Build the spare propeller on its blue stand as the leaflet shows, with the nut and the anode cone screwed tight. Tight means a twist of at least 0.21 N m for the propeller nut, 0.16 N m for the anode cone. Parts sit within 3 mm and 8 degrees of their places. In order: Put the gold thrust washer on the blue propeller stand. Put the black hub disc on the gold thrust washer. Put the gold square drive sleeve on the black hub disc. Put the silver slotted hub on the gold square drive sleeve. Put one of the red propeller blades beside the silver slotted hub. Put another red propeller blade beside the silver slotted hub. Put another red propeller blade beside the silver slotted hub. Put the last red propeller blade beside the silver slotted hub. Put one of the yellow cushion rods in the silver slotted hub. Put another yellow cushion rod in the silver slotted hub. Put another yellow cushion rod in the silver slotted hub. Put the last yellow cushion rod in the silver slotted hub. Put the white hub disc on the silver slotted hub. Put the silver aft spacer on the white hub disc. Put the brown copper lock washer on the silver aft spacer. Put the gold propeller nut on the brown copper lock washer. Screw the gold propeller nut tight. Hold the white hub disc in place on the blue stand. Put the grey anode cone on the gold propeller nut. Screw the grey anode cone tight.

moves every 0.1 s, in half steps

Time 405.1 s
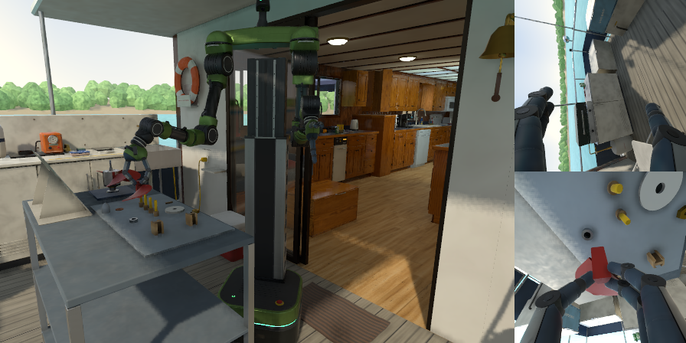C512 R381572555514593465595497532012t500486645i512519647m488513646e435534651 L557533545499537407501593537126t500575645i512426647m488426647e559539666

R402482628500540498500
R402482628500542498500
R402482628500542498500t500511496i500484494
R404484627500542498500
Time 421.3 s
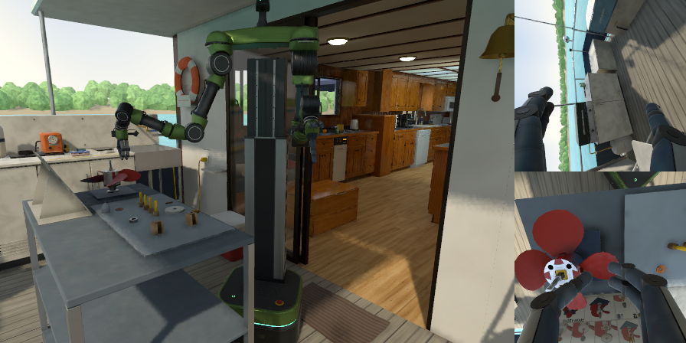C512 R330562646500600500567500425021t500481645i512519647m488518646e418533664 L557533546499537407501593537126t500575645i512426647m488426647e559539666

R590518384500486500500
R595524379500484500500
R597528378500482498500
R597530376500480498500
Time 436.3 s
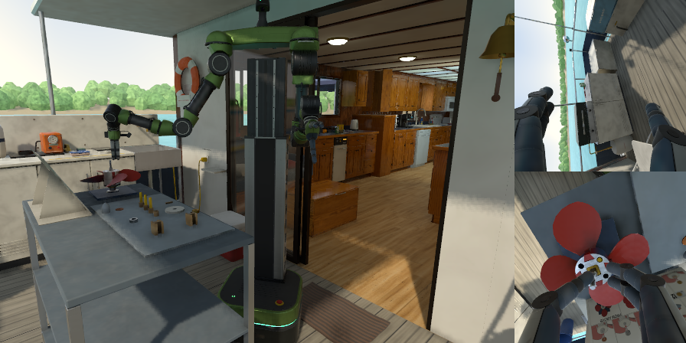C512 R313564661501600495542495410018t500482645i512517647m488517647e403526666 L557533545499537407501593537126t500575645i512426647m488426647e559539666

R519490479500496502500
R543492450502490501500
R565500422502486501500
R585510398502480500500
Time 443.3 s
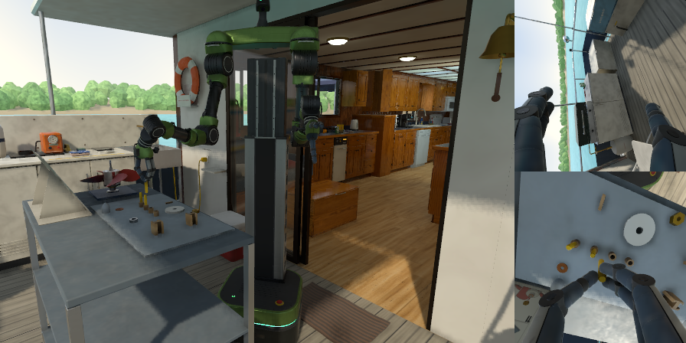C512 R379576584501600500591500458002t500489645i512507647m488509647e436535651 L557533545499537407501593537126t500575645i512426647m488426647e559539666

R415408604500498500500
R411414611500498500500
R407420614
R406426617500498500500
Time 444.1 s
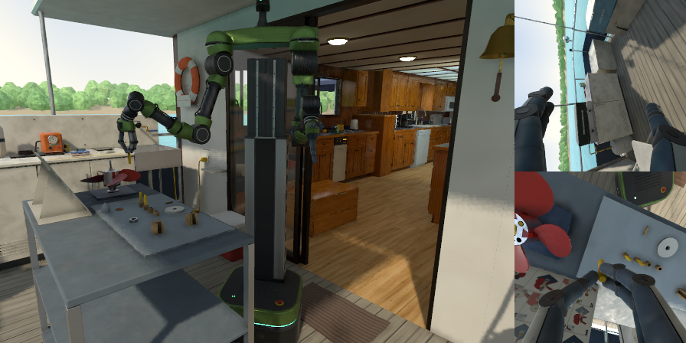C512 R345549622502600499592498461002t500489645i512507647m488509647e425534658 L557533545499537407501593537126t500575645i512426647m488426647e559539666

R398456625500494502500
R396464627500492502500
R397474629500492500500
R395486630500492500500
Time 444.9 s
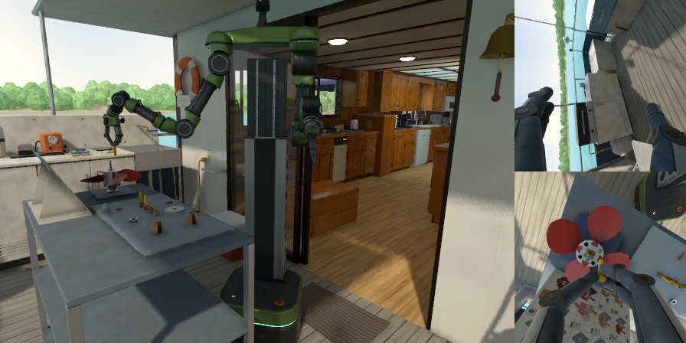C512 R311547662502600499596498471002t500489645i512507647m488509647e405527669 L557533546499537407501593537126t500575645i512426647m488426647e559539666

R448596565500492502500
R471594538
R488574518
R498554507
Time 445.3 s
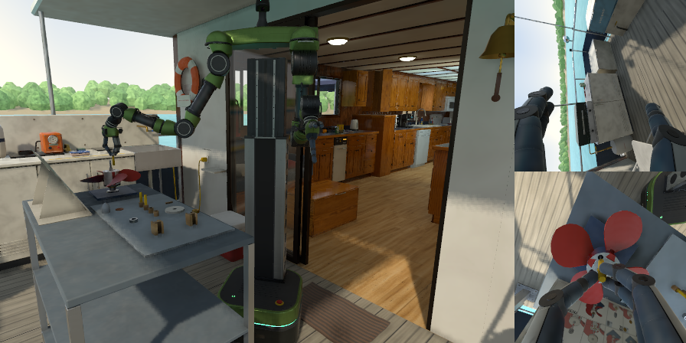C512 R306561669502600499596498474002t500489645i512507647m488509647e405527673 L557533546499537407501593537126t500575645i512426647m488426647e559539666

R500530502
hold
hold
hold
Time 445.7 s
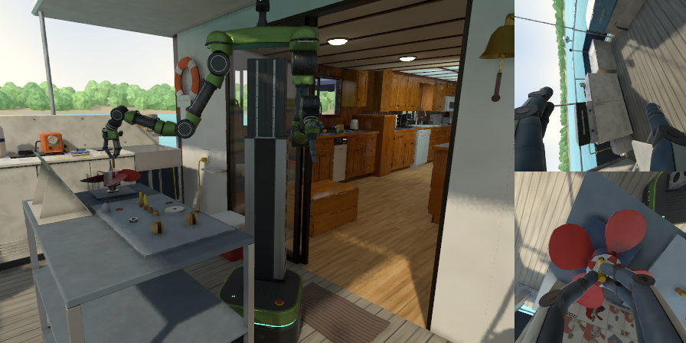C512 R306564669501600499596499474002t500489645i512507647m488509647e405528673 L557533545499537407501593537126t500575645i512426647m488426647e559539666

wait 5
R502500500
hold
hold
R502504501
R504508501
R504512501
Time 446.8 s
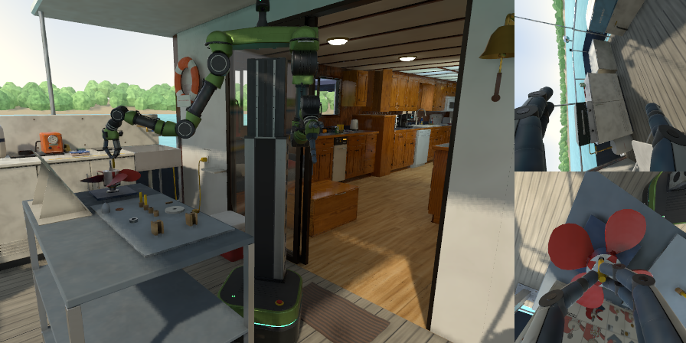C512 R306564669501600499596499474002t500489645i512507647m488509647e406528673 L557533545499537407501593537126t500575645i512426647m488426647e559539666

R504512501
R502514500
R502514500
R502514500
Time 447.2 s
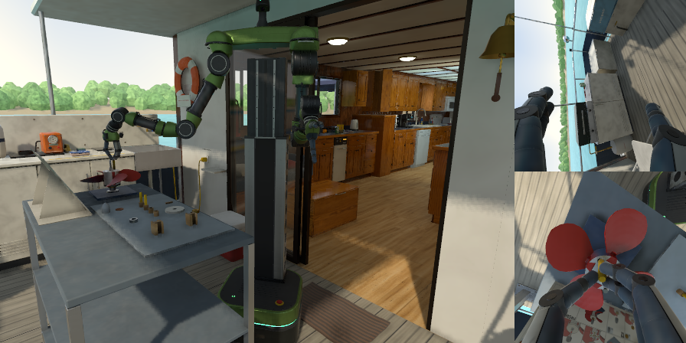C512 R306566669501600499596499474002t500489645i512507647m488509647e406528673 L557533545499537407501593537126t500575645i512426647m488426647e559539666

R502514501
R500514502
R500514502
R500514500500498500500
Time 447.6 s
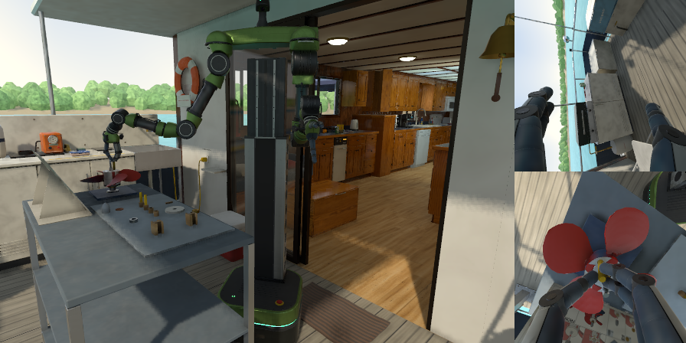C512 R306569669501600499596498474002t500489645i512507647m488509647e407529673 L557533545499537407501593537126t500575645i512426647m488426647e559539666

R502516500
R502516500
R502516501
R500514502
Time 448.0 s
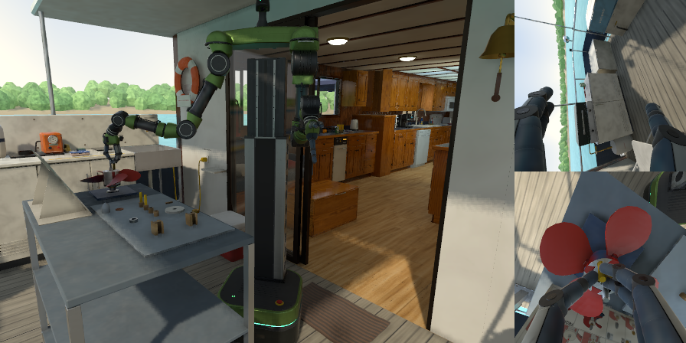C512 R306571669502600499597498474002t500489645i512507647m488509647e407529673 L557533545499537407501593537126t500575645i512426647m488426647e559539666

R500514502
R502514501
R502514501
R502516501
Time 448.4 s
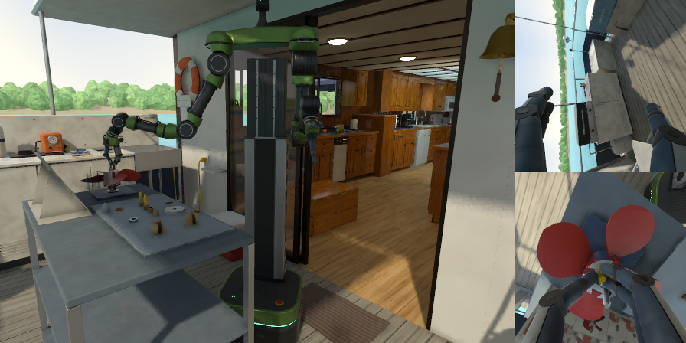C512 R306573669502600499597498474002t500489645i512507647m488509647e407529673 L557533545499537407501593537126t500575645i512426647m488426647e559539666

R502516500
R502516500
R502514500
R502514501
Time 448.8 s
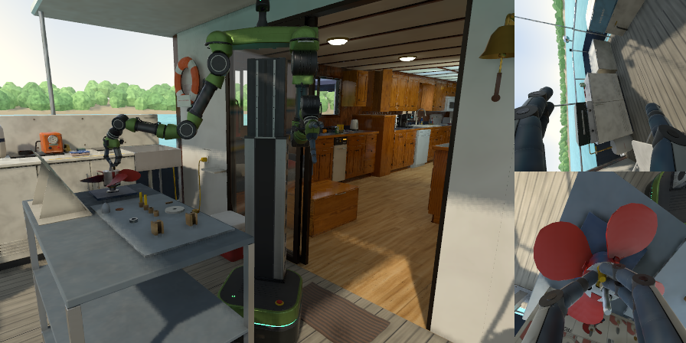C512 R306576669501600499597498474002t500489645i512507647m488509647e408529673 L557533545499537407501593537126t500575645i512426647m488426647e559539666

R502514501
R500516502
R500516502
R500512500
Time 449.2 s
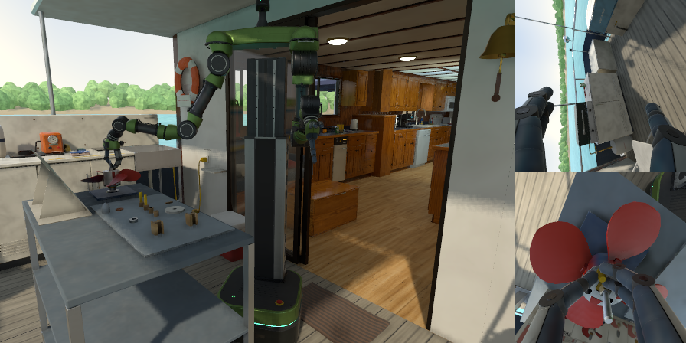C512 R306578669502600499597498475002t500489645i512507647m488509647e408529673 L557533545499537407501593537126t500575645i512426647m488426647e559539666

R502508500
hold
R502502501
hold
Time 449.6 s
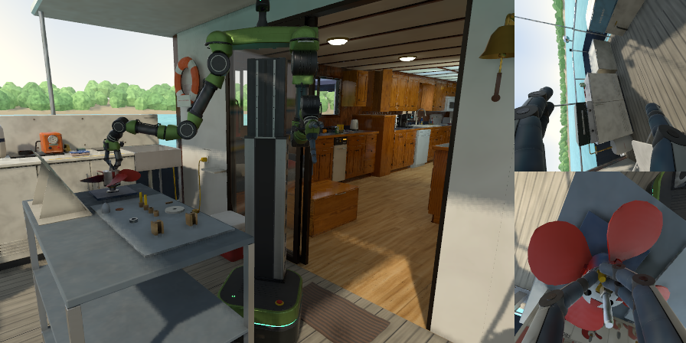C512 R306579669501600499597498475002t500489645i512507647m488509647e408529673 L557533545499537407501593537126t500575645i512426647m488426647e559539666

hold
Rt500501500m500499500
Rt500499500i500499500m500499500
Rt500498500i500502500m500502500
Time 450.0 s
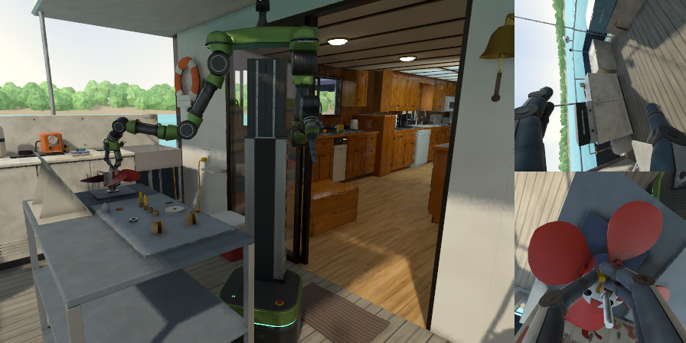C512 R306579669501600499597498475003t500489646i512507647m488509647e408529673 L557533545499537407501593537126t500575645i512426647m488426647e559539666

Rt500497500i500503500m500503500
Rt500496500i500505500m500505500
Rt500494500i500510500m500508500
Rt500496500i500508500m500506500
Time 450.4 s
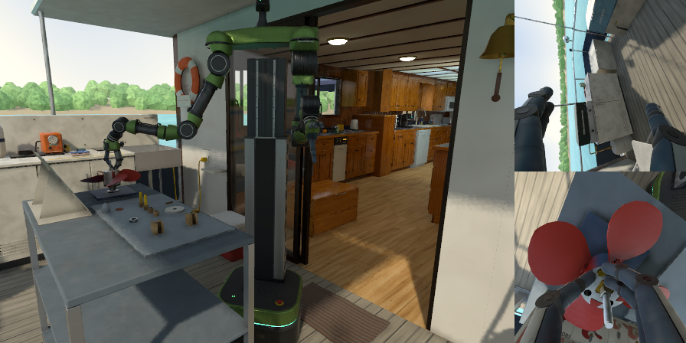C512 R306579669501600499597498475012t500484646i512512647m488513647e408529673 L557533545499537407501593537126t500575645i512426647m488426647e559539666

Ri500505500
Rm500501500
hold
R502494500
R502484500
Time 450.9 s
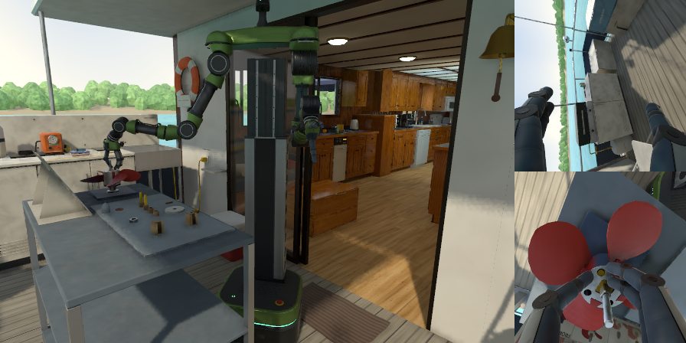C512 R306578669501600499597498474018t500482646i512517647m488517647e408529673 L557533545499537407501593537126t500575645i512426647m488426647e559539666

R502462500
R500434502
R500422502
R500430502
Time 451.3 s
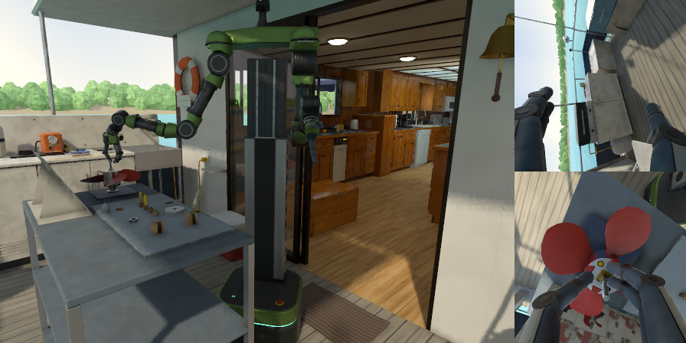C512 R306568669501600499597499475018t500482646i512517647m488517647e407529673 L557533545499537407501593537126t500575645i512426647m488426647e559539666

R502452500
hold
R500490500
hold
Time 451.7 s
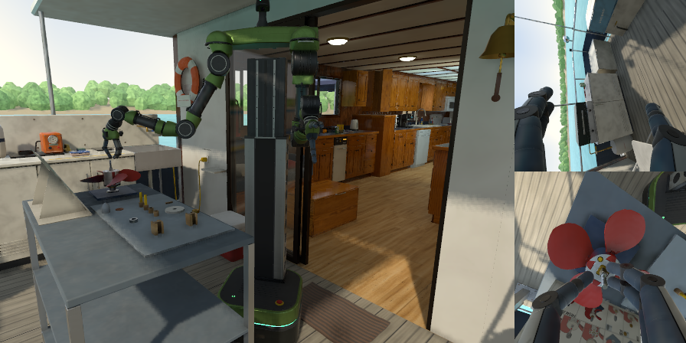C512 R306564669501600499597499475018t500482646i512517647m488517647e406528673 L557533545499537407501593537126t500575645i512426647m488426647e559539666

hold
hold
R509492494500502500500t500499500i500501500m500501500
R516482483
R538480455500504500500
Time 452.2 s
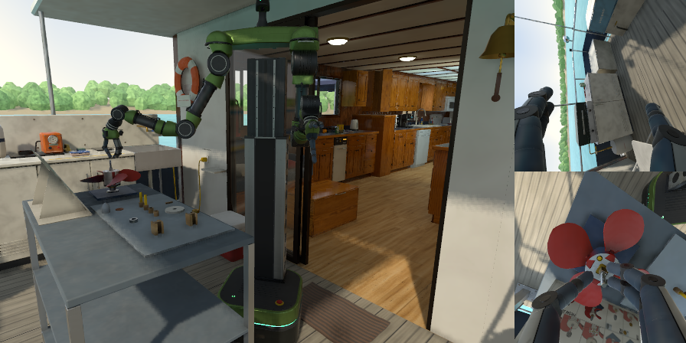C512 R307563668501600499597498474019t500481646i512517647m488517647e406528673 L557533546499537407501593537126t500575645i512426647m488426647e559539666

R562484427500504500500
R582498401500506500500
R593508388
R598520382500504500500
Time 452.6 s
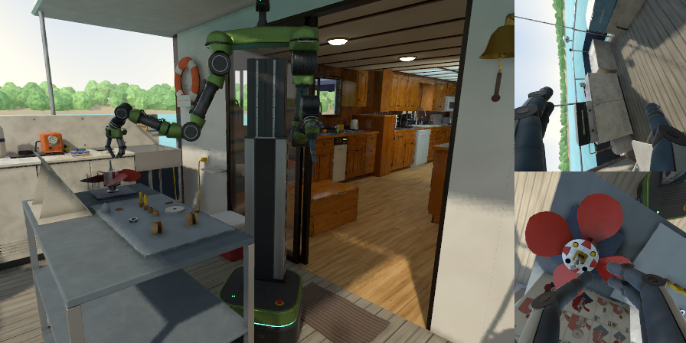C512 R318561654501600499596499471020t500481646i512518647m488518647e414532669 L557533545499537407501593537126t500575645i512426647m488426647e559539666

R600526382
R600532382
R598534382500502500500
R599536384
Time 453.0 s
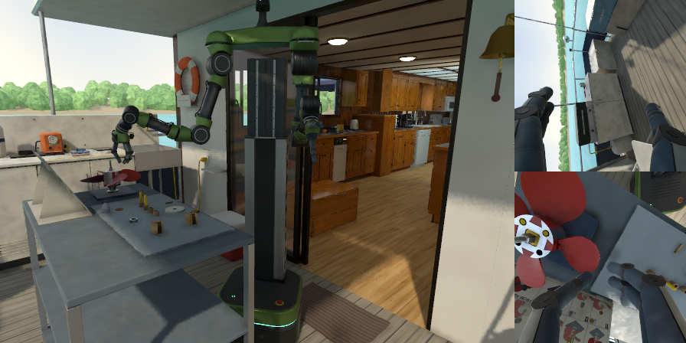C512 R334566635501600500595499470020t500481646i512518647m488518647e425535665 L557533545499537407501593537126t500575645i512426647m488426647e559539666

R597538385500500500500
R597542385500498498500
R596544383500496498500
R597548385
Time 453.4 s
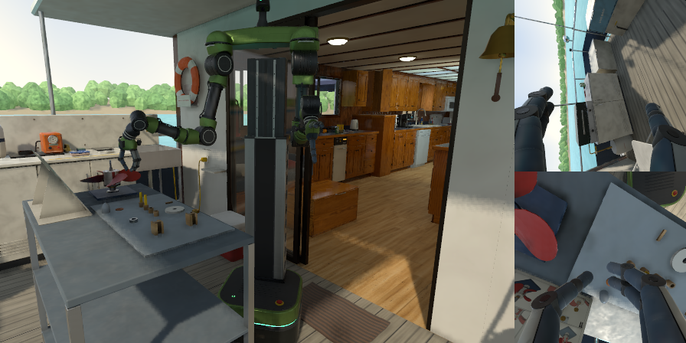C512 R350572616501600500596500471020t500481646i512518647m488518647e432537663 L557533545499537407501593537126t500575645i512426647m488426647e559539666

R595548387500496500500
R592550390
R587550395498496500500
R574550411
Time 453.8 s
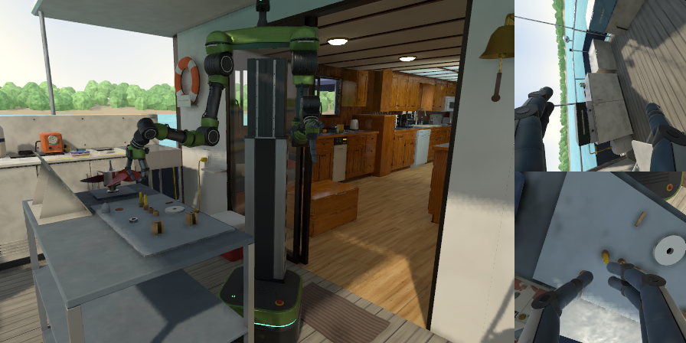C512 R366580597500600501596500472020t500481646i512518647m488518647e436537659 L557533545499537407501593537126t500575645i512426647m488426647e559539666

R560546429
R542538452500498500500
R526528471
R513518486
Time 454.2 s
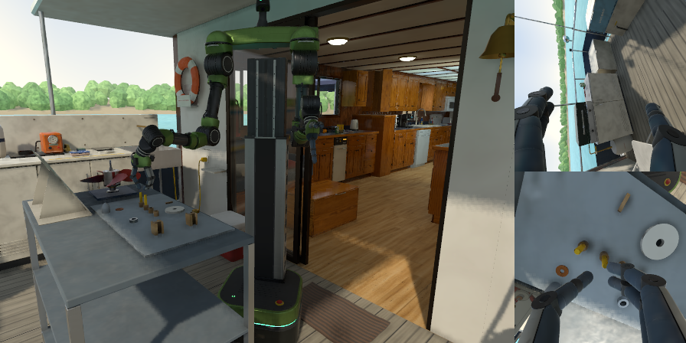C512 R374586588500600501596500473020t500481646i512518647m488518647e437536655 L557533545499537407501593537126t500575645i512426647m488426647e559539666

hold
hold
hold
R501514504
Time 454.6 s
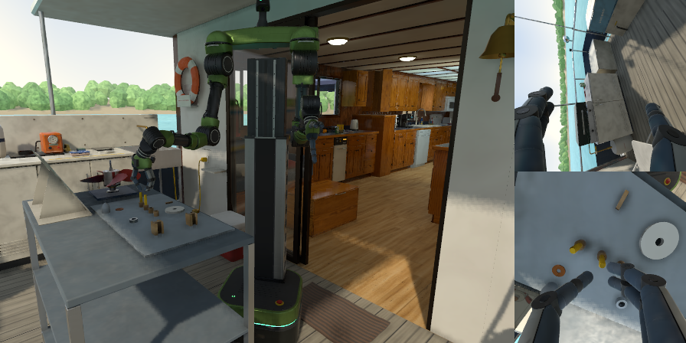C512 R375587587500600501596500474020t500481646i512518647m488518647e437536655 L557533545499537407501593537126t500575645i512426647m488426647e559539666

R504528507498500499500
R504540507
R504544507
R501538504
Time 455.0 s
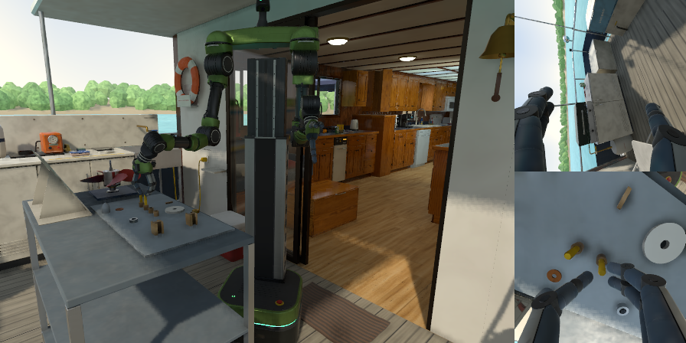C512 R375593588501600500596499474020t500481646i512518647m488518647e438536656 L557533545499537407501593537126t500575645i512426647m488426647e559539666

R500528502
hold
hold
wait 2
Rt500505500i500494500m500494500
